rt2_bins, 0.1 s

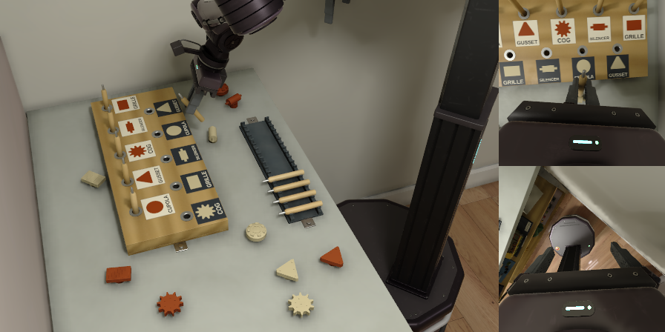R 278 -131 989, 0 0 -100, 0 -100 0, 110. L 454 321 906, 32 26 -91, 63 -78 0, 12. Base. Camera -206 1250 1788, 34 -64 -69, -88 -48 0

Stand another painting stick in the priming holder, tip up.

0 128 128 128 128 128 128 0 142 127 130 138 117 125 254 128 128 128
